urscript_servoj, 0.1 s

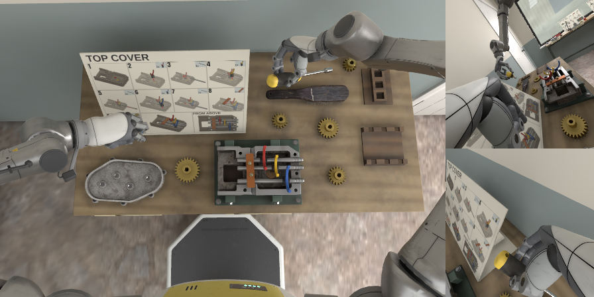R joints 106 53 -143 94 1 22 142, 617 -159 203, -44 24 -87, 84 46 -29, 26, tips 15 28 134, 25 70 135, 7 70 135, -11 47 60. L joints 61 88 -85 136 116 -12 -42, 459 209 195, 7 -33 -94, -30 89 -34, 0, tips 22 -48 87, 19 -51 134, 6 -47 80, -11 -43 72. Torso joints 817. Base. Camera 273 -6 1051, 18 1 -98, -1 -100 -1
servoj([1.8470, 0.9245, -2.4935, 1.6490, 0.0260, 0.3788, 2.4811]) # right
rq_move(191) # right
set_thumb([0.015, 0.028, 0.134]) # right
set_index([0.025, 0.070, 0.135]) # right
set_middle([0.007, 0.070, 0.135]) # right
set_ring([-0.011, 0.047, 0.060]) # right
servoj([1.0725, 1.5428, -1.4801, 2.3682, 2.0160, -0.2156, -0.7405]) # left
rq_move(255) # left
set_thumb([0.022, -0.048, 0.087]) # left
set_index([0.019, -0.051, 0.134]) # left
set_middle([0.006, -0.047, 0.080]) # left
set_ring([-0.011, -0.043, 0.072]) # left
set_torso([0.817])
set_base([0.000, 0.000, 0.0000])

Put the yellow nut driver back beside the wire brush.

servoj([1.8496, 0.8572, -2.5505, 1.6901, 0.0142, 0.0613, 2.5529]) # right
rq_move(226) # right
set_thumb([0.017, 0.068, 0.117]) # right
set_index([0.023, 0.050, 0.128]) # right
set_middle([0.006, 0.051, 0.127]) # right
set_index([0.019, -0.052, 0.135]) # left
set_middle([0.007, -0.047, 0.080]) # left
set_ring([-0.011, -0.043, 0.071]) # left
set_base([0.000, 0.000, -0.0001])
